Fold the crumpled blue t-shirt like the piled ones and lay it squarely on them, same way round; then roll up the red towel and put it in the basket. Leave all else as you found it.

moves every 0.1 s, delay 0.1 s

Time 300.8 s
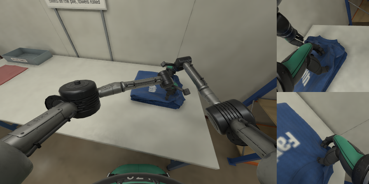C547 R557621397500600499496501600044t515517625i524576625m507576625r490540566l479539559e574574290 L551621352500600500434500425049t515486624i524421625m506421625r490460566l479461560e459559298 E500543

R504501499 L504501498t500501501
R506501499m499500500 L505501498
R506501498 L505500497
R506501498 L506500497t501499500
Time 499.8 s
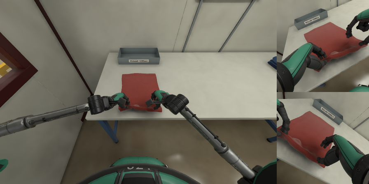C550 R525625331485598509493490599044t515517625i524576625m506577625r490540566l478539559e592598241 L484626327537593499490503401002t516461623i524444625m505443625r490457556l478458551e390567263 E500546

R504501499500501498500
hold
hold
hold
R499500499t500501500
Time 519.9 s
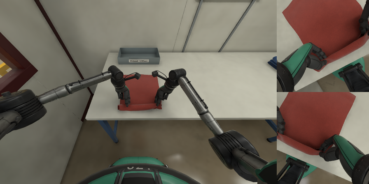C550 R530630334473576440498562579002t515539624i523556625m507555624r490543556l478542551e578594267 L484629332511578438497438422002t516462624i523445625m506445624r490457556l478458551e413565288 E500546

hold
hold
hold
R501498502499500500500 L500499501499500501500
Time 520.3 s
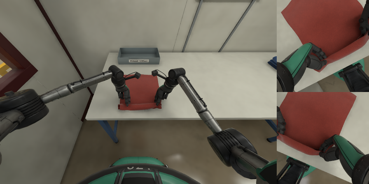C550 R530630335473575439498563578002t515539624i523556625m507555624r490543556l478542551e578593269 L484630333511577437497437422002t516462624i523445625m506445624r490457556l478458551e415566288 E500546

R500496505497500499500 L500499502
R500496506497500499500 L500499503
R500497506497500500500 L500499502499500500500
R500499506497500500500 L500500502498500500500
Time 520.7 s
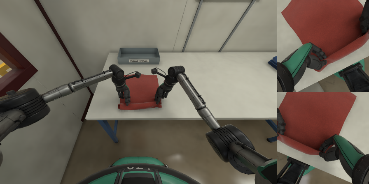C550 R530629337474573437499565576002t515539624i523556625m507555624r490543556l478542551e577592271 L484630334510576436498436423002t516462624i523445625m506445624r490457556l478458551e415565289 E500546

R500501506497500500500
R500502507497500500500t503522491 L500501502
R499502506497500500500 L500501502499500500500
R499501504
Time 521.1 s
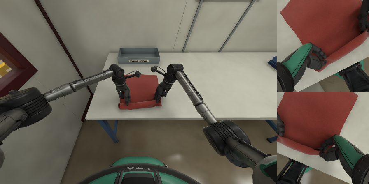C550 R530629339474570433499569572002t515539624i523556625m507555624r490543556l478542551e574590275 L484630335510575435498435424002t516462624i523445625m506445624r490457556l478458551e417565289 E500546

R500500501
hold
hold
R500500497501501500500
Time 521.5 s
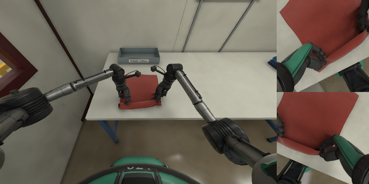C550 R530629340474569433499569572002t515539624i523556625m507555624r490543556l478542551e574589276 L485630335510575434498434425002t516462624i523445625m506445624r490457556l478458551e417565290 E500546

R500500495502501500500 L500500500501500500500
R500501494502500500500 L500500499
R500500493502500500500
R500501493502500500500 L500501499501500500500
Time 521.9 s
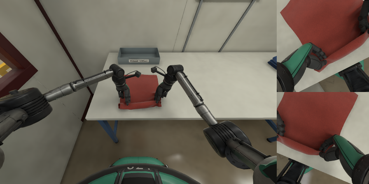C550 R530630338474571435499568574001t515539624i523556625m507555624r490543556l478542551e575590274 L485630335510575435498435424002t516462624i523445625m506445624r490457556l478458551e417565289 E500546

R500501494502500500500 L500501499
hold
R500500498
hold
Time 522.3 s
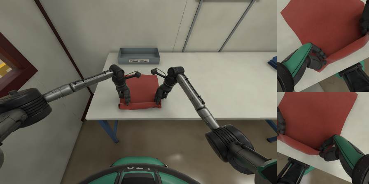C550 R530630336473572436499566575001t515539624i523556625m507555624r490543556l478542551e576592271 L485630335510576436498436423002t516462624i523445625m506445624r490457556l478458551e416566289 E500546

hold
R500499500 L499499500m500509496
R500499501t502515494i499494498m499495498r500499502l501499501 Lt501485494i499506497m500505497r500501502l500501501
R500499501t501502498i500501500m499502500r500498507l501498505 L500498501t500498499i500498500m500498500r500502507l501502505
R500499501t500493500i501506501m500507501r500498506l500499506 Lt499506500i500492501m500493501r500502506l501501506
R500498501t500492500i501507500m500508501r500499507l501499507 L500498501t499508500i500492500m500492501l501502507
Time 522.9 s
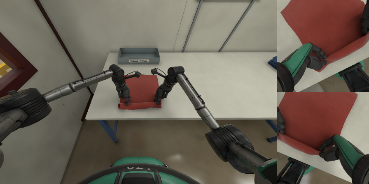C550 R530630336473572436499566575003t515538624i523556625m506556624r490542558l478540553e576592271 L484630335510576436498436423003t516463624i523445625m506444624r490459558l478459552e416565289 E500546

R500498501501500500500t500491501i501507501m500508502r500499505 L500498501t499508500i500493500m501493501r500500502
R500497501503499500500t500496500i500503500r500500502 L500497501502500500500t500503500i500498500m501495501r500500502
R500495501505499500500t500499500m500505501r500500501l500500501 L500495501505500499500m501496501r500500502
R500493501507499500500i500499500m500504501 L500493501507500499500r500500502
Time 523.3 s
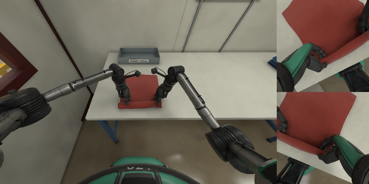C550 R530629337474574438499564576019t515530624i524564626m506563625r490540566l479539559e576592271 L484629335510577437498437423019t514470624i523436625m507436625r490460563l479461559e416565289 E500546

R500491501510499500500 L500491501509500498500m500501500r500500502
R500489501512498500500t500503500i500499500m500498500 L500489501511500498500
R499489500513498500500t501508498i499497499m500494498r500500498l500500498 L500489500512500498500
R497492498514498500500t501511497i499495498m500492497r500500497l501500497 L499492498513501497500m499501500
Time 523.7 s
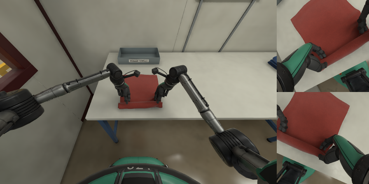C550 R530625338475582448497553585019t515530624i524563625m506566626r490540566l479539560e579593268 L484626336512584447496447415018t515470624i523437625m507436625r490460566l479461559e411564287 E500546

R495495495514499500500t500497501i500501500m500499500r500500501l501500500e512505483 L499495495513501496500
R492497493513498501500l500500502 L499496493513501496500e481497487
R492498492513498501500t499493502r500500502l500500502 L499497492513500496500
R492498492514498501500 L500497492513500496500
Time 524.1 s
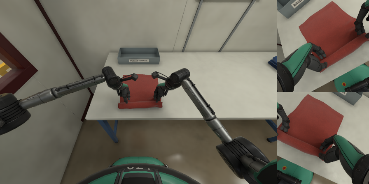C550 R528623337476591465495535594014t515533624i523562625m506562625r490540566l479539559e584595261 L484623335516592465493465406018t515470624i523437625m506436625r490460566l479461559e403563282 E500546

R492498492514498501500m500501500 L500498491513501496500
R492498492513498501500 L499498491513501496500
R493498493513499501500 L499498492513501496500
R493498493512499501500 L499498493512501497500
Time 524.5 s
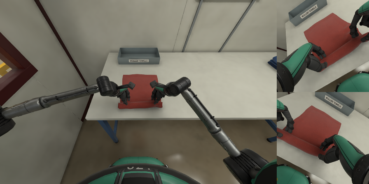C550 R524622334475595483491515599017t515531624i523563625m506563625r490540566l479539560e587597252 L484622333521596483491485402018t515470624i523437625m506436625r490460566l479461559e397564275 E500546

R494498494511498501500 L500498493510501497500
R495499495508499501500 L500499495508500498500
R496500496505499501500 L500499497506500498500
R498500498503499500500 L500500498
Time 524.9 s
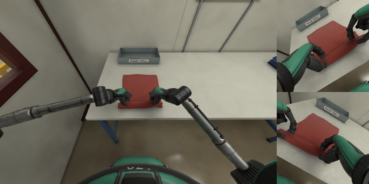C550 R522622332474597498490499599018t515531624i523563625m506563625r490540566l479539560e589598245 L484622330525597498490501401018t515470624i523437625m506436625r490460566l479461559e393565269 E500546

hold
hold
hold
hold
R500501500t500498500i500501500m500501500 L500500500501500500500t500501500i500498500m500499500
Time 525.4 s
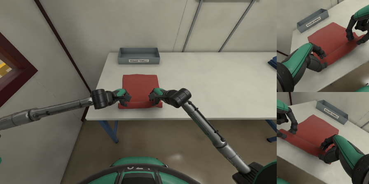C550 R521622332474597501489496599018t515531624i523563625m506563625r490540566l479539560e590598243 L484622330526597501489504401018t515470624i523437625m506436625r490460566l479461559e392565268 E500546

R500502499502501500500 L500501499502500500500
R500502498503501500500m500501500 L500502498503500500500
R499502498504500500500 L500503497504500500500
R499503498505500500500 L500503496504500500500
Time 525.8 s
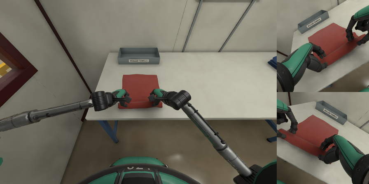C550 R521622331474596504490493599020t515529624i524564625m506564625r490540566l479539560e590599242 L484622330526596504489507401020t515471624i523435625m506436625r490460566l479461559e392566267 E500546

R500504498505500500500 L500504497504500500500
R500504498505500500500 L500504497505500500500
R499504498505500500500 L500504496505500500500
R499504498505500500500 L500504496505500500500
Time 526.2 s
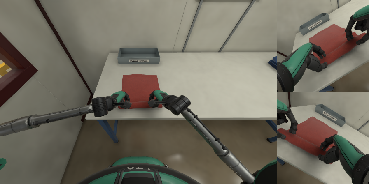C550 R521624331474596511490486598021t515529624i524564625m506565625r490540566l479539560e590599238 L484624329526596511489514402020t515471624i523435625m506436625r490460566l479461559e391567265 E500546

R499504497505500500500 L500504496505500500500
R499503498505500500500 L500504496505499500500
R500504498505500500500 L500504497505500500500
R500505498504500500500 L500505497505500499500
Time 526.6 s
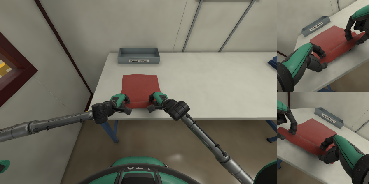C550 R521626330474595518490479597021t515529624i524564625m506565625r490540566l479539560e591599234 L484626327526595518490521403020t515471624i523435625m506436625r490460566l479461559e391569263 E500546

R499506498503500501500 L500506497504500500500
R499508499502501501500 L500508498502500500500e501502499
R500510500501501500500 L500509500e501501501
R500508500 L500507500
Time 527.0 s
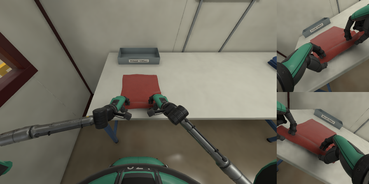C550 R520629330473594522490475596021t515529624i524564625m506565625r490540566l479539560e590599230 L484629327526594522490526404020t515471624i523435625m506436625r490460566l479461559e391571261 E500546

R500505500 L500506500
R500503500 L500503500
hold
hold
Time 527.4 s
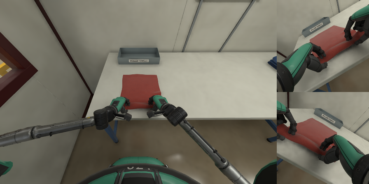C550 R520631330473594522490474596021t515529624i524564625m506564625r490540566l479539560e590599230 L484630327526594522490526404020t515471624i523435625m506436625r490460566l479461559e392572261 E500546

Lm501500500
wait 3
Rm500501501 L500501500
hold
Lm499499500
hold
hold
R500501501t500505500i500496500m500495500 L500500501t500497500i500504500m500505500
R500501502 L500500502
R500501503t500505500i500496500m500494500 L500500503t500497500i500505500m500505500
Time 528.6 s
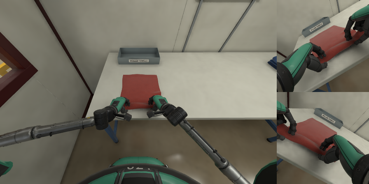C550 R520631330473594522490474596017t515531625i524562625m506563626r490540566l479539560e590599230 L484631327526594522490526404017t515469624i523437625m506437625r490460566l479461559e392572261 E500546

R499501503t500505499i500495500m500494499 L501501503t500497501i500505500m500505500
Rt500505499m500494499 L501501503i500505500m500505500
R500502502500500500500t500505500i500495500m500494500 L500501502t500496500i500505500m500505500
R500502502i500494500m500499500 L500501502t500494500i500505500m500505500
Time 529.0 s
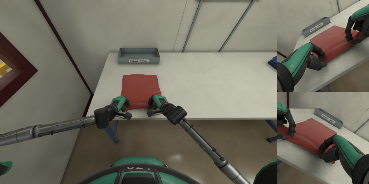C550 R520630331473594522490474596009t515534624i524558626m507559626r490540566l479539560e589600231 L484631328526594522490526404008t515466625i523443625m506442625r490460566l479461559e392572262 E500546

R499502502t500503500i500494500 L500501502t500494500i500505500m500505500
Rt500501499i500493499 Lt500495500i500506500m500506500
Ri499492498 Lt500494500i500506499m500506500
Rt501508498i499495498m499497499 Lt500493499i500506498m500501499
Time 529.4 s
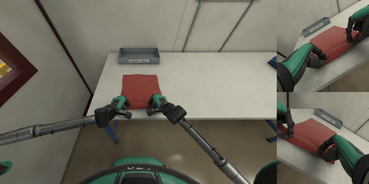C550 R520630332473594523490474596008t515533625i525553626m507559626r490540566l479539560e589600231 L485630329526594523490526404000t515460625i524448626m507447626r490460566l479461559e392572262 E500546

Rt502518495i497493497m499493497r500500498l500500498 Li500504499
Rt503526491i496490495m499490495r500500497 Li499502499m499504498
Rt503527490i496487495m499488495r500500497l501500497 Lt502487495i497506498m499509497r500500498l500499498
Ri497486494r500500497 Lt503479491i496510496m499513495r500500497l501500497
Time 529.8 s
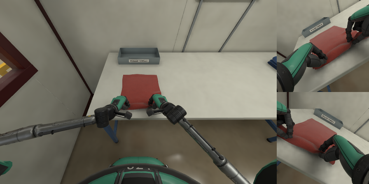C550 R520630332473594523490474596004t515537624i523554626m506558625r490540564l479539558e589600231 L485630329526594522490526404000t515457625i524451625m506447625r490460566l479461559e392572262 E500546

Rr500500497l501501497 Lt503478489i496511495m499513494r500500497l501500497
Rr500500497 Lr500500497l501500497
R501503500t502524490r500500497l500500498 Li497512495r500500497
Rr500501497l500500498 Lr500500497l500500498
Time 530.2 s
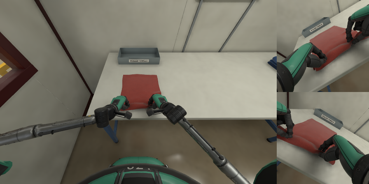C550 R520630332473594523490474596004t516537625i525554626m506557626r490540560l479540555e589600231 L485630329526594522490526404000t516455624i523449626m508451625r490460562l479461556e392572262 E500546

Rl500500498 Lt502479491r500500497l500500498
Rr500501498l500501498 L500499501l500500498
L500496501r500499498l500499498
Rr500501499l500501499 L500495500r500499498
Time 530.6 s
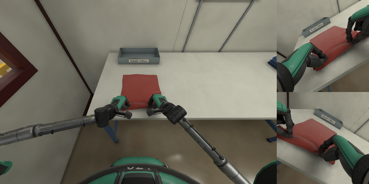C550 R520630332473594523490474596004t516537625i525554626m506557626r490541557l479541552e589600231 L485630329526594522490526404000t516455624i525450626m508451625r490460559l479460553e392572262 E500546

Rl500501499 L500494500i495512495l500499499
Rr499501499 Lr499499499l500499499
Rr499501499 Ll500499499
Lt501479490i496513494r500499499l500499499
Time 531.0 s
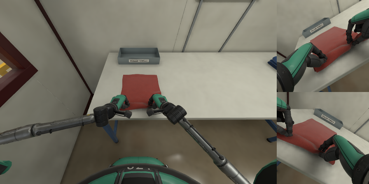C550 R520630332473594523490474596004t516537625i525554626m506557626r490542556l478542551e589600231 L485628329526594522490526404000t516455624i523450626m508452625r490459557l478459551e392571262 E500546

Lr500498499
hold
Lt502478490i498514494
hold
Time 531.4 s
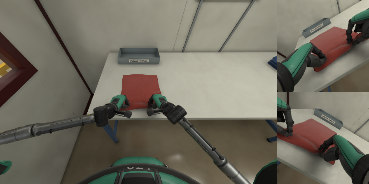C550 R520630332473594523490474596004t516537625i525554626m506557626r490542556l478542551e589600231 L485628329526594522490526404000t516455624i522449626m508451625r490457556l478458551e392571262 E500546

hold
L500500500501500500500t501484493i497509496m498506496r500501501l500500501
L500500499t499501498i499498499m499496499r500501502l500501503
L500499497502500500500t499516500i500487500m499484501r500503506l500501505
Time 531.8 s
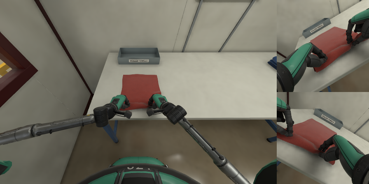C550 R520630332473594523490474596004t516537625i525554626m506557626r490542556l478542551e589600231 L485628329526594523490526404000t516454624i525449626m507451625r490458556l478458551e392571262 E500546

L500499496503500500500t499519501i499484500m500484501r500502506l501502507
L500499496503499500500m500486501
L500500495503499500500r500500502l501501503
L500500495503500500500r500500502
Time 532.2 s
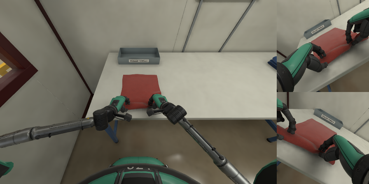C550 R520630332473594523490474596003t516537625i525554626m506557626r490542556l478542551e589600231 L484628327526593527491530405023t515472624i524434626m507434625r490460563l479461558e391572260 E500546

L500500495503500500500r500500502l500500501
L500500496502500500500r500500502
L500500497502500501500r500500502
hold
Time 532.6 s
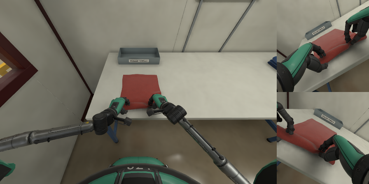C550 R520630332473594523490474596003t516537625i525554626m506557626r490542556l478542551e589600231 L484628325526592530491534406026t515474624i524433626m507432625r490460565l478461559e391572258 E500546

hold
L501503500
L501505500
L500506500
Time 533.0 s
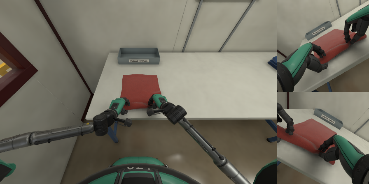C550 R520630332473594523490474596003t516537625i525554626m506557626r490542556l478542551e589600231 L484628325525592531490534407026t515474624i524433626m507432625r490460566l478461560e391573258 E500546

L500506501
L501506501500500499500
L501505500
L500503500
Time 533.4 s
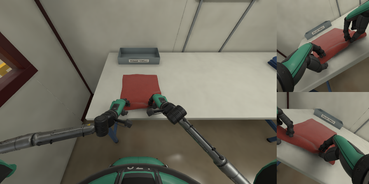C550 R520630332473594523490474596003t516537625i525554626m506557626r490542556l478542551e589600231 L485631325526591531491535407026t515474624i524433626m507432625r490460566l478461560e392574258 E500546

Lm499501500
hold
Lt500501500
Lt500498500i500504500m500503500
L500502501t500496500i500506500m500505500
L500502502i500506500
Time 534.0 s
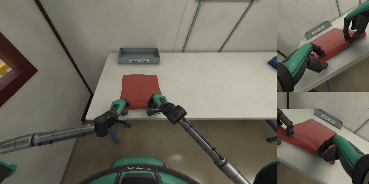C550 R520630332473594523490474596003t516537625i525554626m506557626r490542556l478542551e589600231 L485631325526591531491535407024t515472624i524433626m506433625r490460566l478461560e392574258 E500546

L500501503t500497500i500506500m500505500
L500501503t500497501i500506500m500505500
Lt500497501i500507500m500505500
L500502502t499496500i500507500m500506500
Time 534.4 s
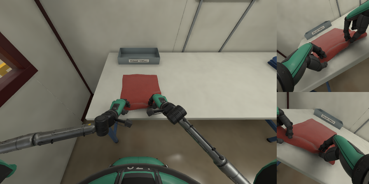C550 R520630332473594523490474596003t516537625i525554626m506557626r490542556l478542551e589600231 L485631326526591532491535407014t516468624i524441626m506437626r490460566l478461560e392574258 E500546

L500502503t499493499i500508499
Lt500493499i500508498m500506499
L500503502i499507498m500500499
L500503502t500494500
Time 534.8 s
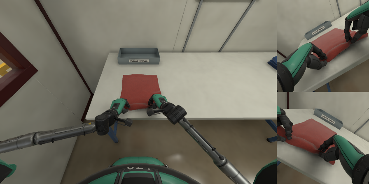C550 R520630332473594523490474596003t516537625i525554626m506557626r490542556l478542551e589600231 L485631327526591532491535407003t515463625i525449626m506441626r490460566l478461560e392575258 E500546

hold
Lt500493500
Lt500493499m500499500
Lt500493498i499500500m500501500
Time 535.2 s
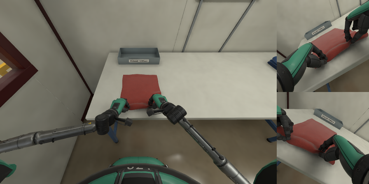C550 R520630332473594523490474596003t516537625i525554626m506557626r490542556l478542551e589600231 L485631327526591532491535407000t515460626i524452625m506440625r490460566l478461560e392575259 E500546

Lt501486494i498505498m500506498r500500498l501500498
L500502501t502479490i497510496m499511496r500500497
Lt503477489i496511495m499512495r500500497l501500497
Lt504480491i496511495r500500497
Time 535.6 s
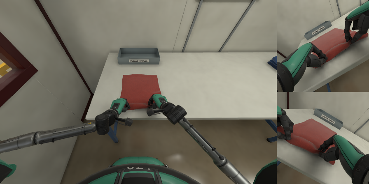C550 R520630332473594523490474596003t516537625i525554626m506557626r490542556l478542551e589600231 L485631327526591532491535407000t513451622i524452625m506443624r490460564l479461558e393575259 E500546

Lt504484493r500500497l500500498
Lr500500497l500500498
L499501501499500500500r500500497l500500498
L500499501r500500497l500499498
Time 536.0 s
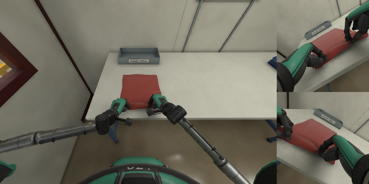C550 R520630332473594523490474596003t516537625i525554626m506557626r490542556l478542551e589600231 L485631327526591532491535407000t514449622i524453624m506443624r490460561l479460555e393575259 E500546

L500495501l500499498
L500493500r500499498l500499498e498494503
L500493500l500499498
L500495501r500499499
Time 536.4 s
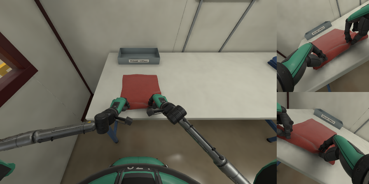C550 R520630332473594523490474596003t516537625i525553626m506557625r490542556l478542551e589600231 L485629327526591531491534407000t514449622i524453624m506443624r490460558l478459552e392574259 E500546

Lr499499499l500499499
Lr499499499
Lr500499499
Lt504486493m500507497
R500501501498500499500 L500499500t503496497i498502499m500502498r500500501l500501501
R500499501497500499500 L500499500499500500500t502515502i500487502m500492501r500501506l501501502
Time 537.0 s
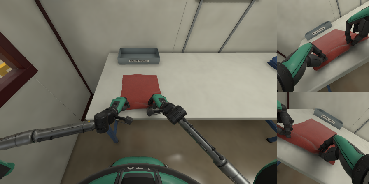C550 R520631332473594523490474596003t516537625i525553626m506557625r490542556l478542551e589600231 L485629327526591531491534407000t514449622i524453624m506443624r490458556l478458551e392573260 E500546

R500497502496499499500 L501498500498500500500t501526503i500477501m500486501l501502507
R501494504494499499500 L501497500497500500500t502528503i501477501m501486501l500501505
R501493505493500500500 L501496500497501500500r500500502
R500492505493501500500 L501496500497501500500i500495499r500500502l500500502
